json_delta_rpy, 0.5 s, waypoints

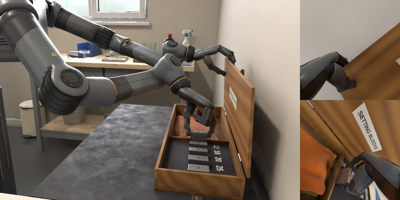R 585 -319 63, -15 -34 -93, 84 -53 6, 27, tips 15 16 124, 26 75 125, 6 45 64, -14 43 56. L 780 -110 221, 68 -29 -67, -61 27 -74, 26, tips 17 -25 124, 25 -67 124, 6 -68 125, -15 -69 121. Base. Camera 268 -985 368, 23 93 -27, 97 -23 1

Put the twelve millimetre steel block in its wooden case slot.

{"right": {"position": {"x": -0.7, "y": 1.2, "z": -15.2}, "rotation": {"roll": 0.3, "pitch": 0.8, "yaw": 0.4}, "grip": 0.13, "thumb": {"thumb_x": 6.6, "thumb_y": 28.2, "thumb_z": -6.0}, "index": {"index_x": -2.0, "index_y": -27.4, "index_z": -7.9}, "middle": {"middle_x": 0.0, "middle_y": 0.1, "middle_z": 0.0}, "ring": {"ring_x": 0.1, "ring_y": 0.1, "ring_z": 0.0}}, "left": {"position": {"x": 2.3, "y": -1.1, "z": -1.5}, "rotation": {"roll": 0.0, "pitch": 0.0, "yaw": -0.1}, "grip": 0.25, "thumb": {"thumb_x": 0.7, "thumb_y": -2.0, "thumb_z": 0.1}, "index": {"index_x": 0.2, "index_y": 0.6, "index_z": 0.6}, "middle": {"middle_x": 0.0, "middle_y": 0.3, "middle_z": -0.1}, "ring": {"ring_x": 0.1, "ring_y": -0.1, "ring_z": 0.0}}}
